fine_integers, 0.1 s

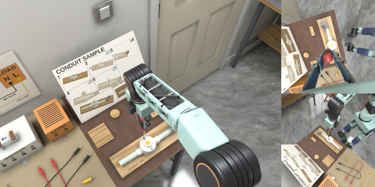R 526 66 240, 1 -4 -100, -93 -37 0, 31. Camera 109 147 1082, 54 -10 -84, -21 -98 -2
52634,6560,24023,25785,-17426,572,3146

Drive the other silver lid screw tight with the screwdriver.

52631,6561,23570,25712,-17512,652,2687
